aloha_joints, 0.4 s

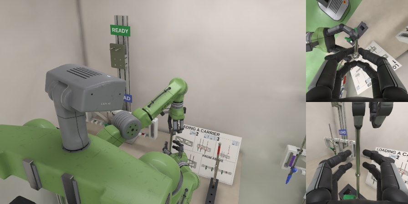R joints 8 -21 38 97 85 -59 47, 596 -89 321, 79 61 0, 61 -79 0, 27, tips 19 -21 146, 18 22 147, -18 22 147, -18 -21 146. L joints -29 74 28 13 66 -155 -47, 614 -103 407, 0 0 -100, 78 62 0, 5, tips 18 8 147, 18 -13 147, -18 -6 145, -18 5 145. Torso joints 814. Base. Camera -293 -333 1056, 83 33 -46, 38 -93 2
[-0.512, 1.288, 0.491, 0.233, 1.150, -2.697, -0.812, 0.04, 0.018, 0.008, 0.147, 0.018, -0.013, 0.147, -0.018, -0.006, 0.145, -0.018, 0.005, 0.145, 0.141, -0.360, 0.656, 1.692, 1.477, -1.029, 0.819, 0.21, 0.019, -0.021, 0.146, 0.018, 0.022, 0.147, -0.018, 0.022, 0.147, -0.018, -0.021, 0.146, 0.814, 0.000, 0.000, 0.000]

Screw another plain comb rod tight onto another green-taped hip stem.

[-0.505, 1.282, 0.534, 0.181, 1.118, -2.661, -0.687, 0.00, 0.018, -0.004, 0.141, 0.019, 0.008, 0.138, -0.018, 0.008, 0.138, -0.018, -0.008, 0.138, 0.072, -0.439, 0.672, 1.746, 1.301, -0.856, 0.852, 0.07, 0.019, -0.015, 0.144, 0.018, 0.013, 0.144, -0.018, 0.012, 0.144, -0.018, -0.014, 0.145, 0.813, 0.000, 0.000, 0.000]
